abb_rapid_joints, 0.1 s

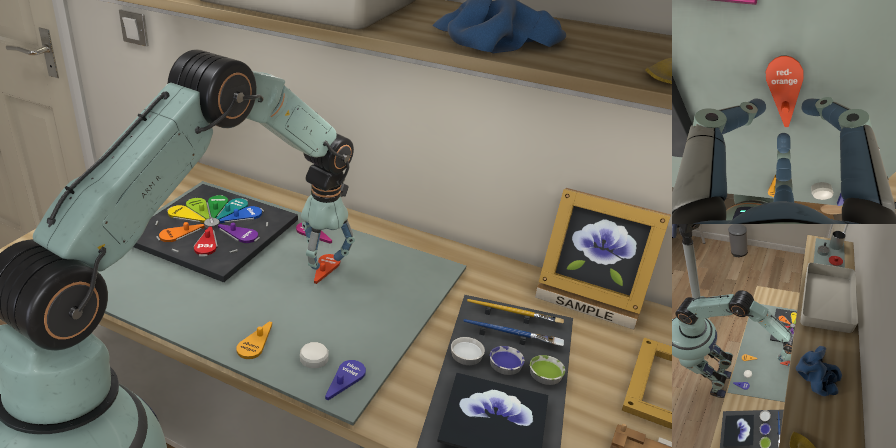R joints 8 47 79 5 47 102, 576 -67 57, 0 5 -100, -40 -92 -5, 48, tips 0 -32 147, 28 16 147, -28 16 147. Torso joints 282. Base. Camera -472 -698 912, 73 42 -54, 50 -86 1
MoveAbsJ [7.7,46.8,78.9,5.4,47.3,102.1], vmax, fine, tool0;
g_MoveTo 48.0;
Set_thumb [0.0,-32.2,146.9];
Set_index [27.6,15.8,146.7];
Set_middle [-28.0,15.7,146.5];
Set_torso [282.1];
Set_base [0.0,0.0,0.0];

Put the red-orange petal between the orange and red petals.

MoveAbsJ [7.6,47.7,78.7,5.4,46.7,100.8], vmax, fine, tool0;
g_MoveTo 25.7;
Set_thumb [0.0,-19.2,146.9];
Set_index [16.6,9.8,146.7];
Set_middle [-18.0,9.7,146.5];
Set_base [-0.2,0.2,0.0];
